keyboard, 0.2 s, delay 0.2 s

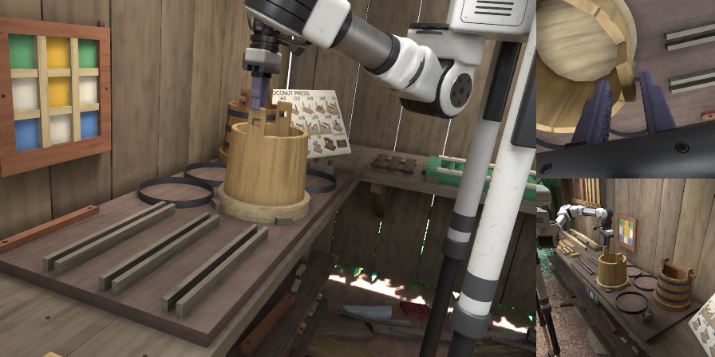R -10 130 1015, -2 100 -5, -36 -6 -93, 27. Base. Camera 430, 3 29 96, 100 -10 0

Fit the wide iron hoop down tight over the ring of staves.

> a9 r5 w18 q14 x11
